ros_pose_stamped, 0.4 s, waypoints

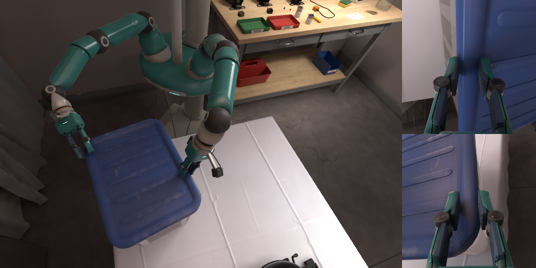R 768 60 273, 42 82 -39, 80 -54 -27, 23. L 663 397 267, 35 -20 -92, 75 -52 40, 24. Camera 932 544 934, -52 -22 -82, -46 89 6
right_pose: {position: {x: 0.7680, y: 0.0603, z: 0.2727}, orientation: {x: -0.768, y: -0.325, z: -0.422, w: 0.356}}
right_gripper: {position: 0.0232}
left_pose: {position: {x: 0.6630, y: 0.3966, z: 0.2669}, orientation: {x: 0.866, y: 0.456, z: 0.108, w: 0.175}}
left_gripper: {position: 0.0242}

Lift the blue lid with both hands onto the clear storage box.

right_pose: {position: {x: 0.7707, y: 0.0596, z: 0.2627}, orientation: {x: -0.774, y: -0.322, z: -0.412, w: 0.358}}
right_gripper: {position: 0.0003}
left_pose: {position: {x: 0.6656, y: 0.3959, z: 0.2609}, orientation: {x: 0.867, y: 0.459, z: 0.098, w: 0.171}}
left_gripper: {position: 0.0000}
